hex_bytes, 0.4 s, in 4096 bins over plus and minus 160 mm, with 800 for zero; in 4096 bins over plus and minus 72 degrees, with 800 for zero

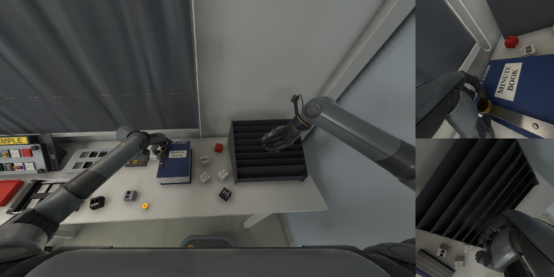R 249 469 374, -87 50 -3, 50 87 2, 13, tips 17 32 123, 25 62 125, 6 61 125, -14 62 121. L -242 620 433, -1 100 -2, -62 -2 -78, 16, tips 16 -23 108, 26 -68 109, 6 -43 70, -13 -40 62. Base. Head 0 50. Camera 722, 0 77 64, 100 0 0

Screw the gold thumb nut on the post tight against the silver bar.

800800800800800800DBE8008008008008008008008008008008008007F383E7F780680528FD618008008008047ED803800800835801801835800800800800800
